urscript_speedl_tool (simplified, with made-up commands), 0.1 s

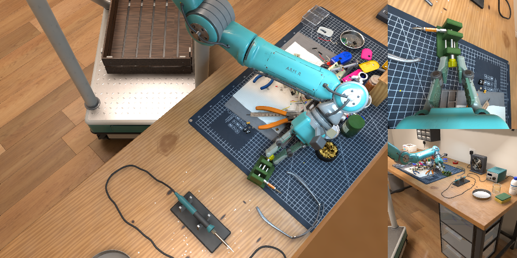R 203 826 341, -69 62 -38, -72 -50 48, 16. Camera 858, -1 89 45, 100 1 0

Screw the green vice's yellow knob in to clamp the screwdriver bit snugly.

speedl(in_tool([0.000, 0.000, 0.001, 0.25, 0.02, 0.26]), a=5)
rq_move(222)
